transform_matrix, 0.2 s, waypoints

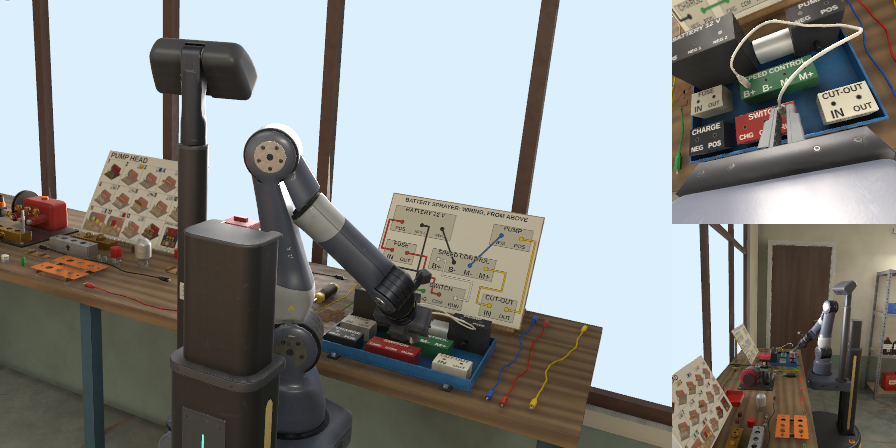R 289 -166 81, 71 0 -71, 0 -100 0, 11. Base. Camera -979 -548 674, 88 40 -26, 43 -90 7
matrix: 0.706 -0.003 0.708 0.289 -0.006 -1.000 0.001 -0.166 0.708 -0.005 -0.706 0.081; gripper: 0.011
base: 0.000 0.000 0.000

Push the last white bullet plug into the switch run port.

matrix: 0.706 -0.003 0.708 0.289 -0.004 -1.000 0.000 -0.167 0.708 -0.003 -0.706 0.081; gripper: 0.000
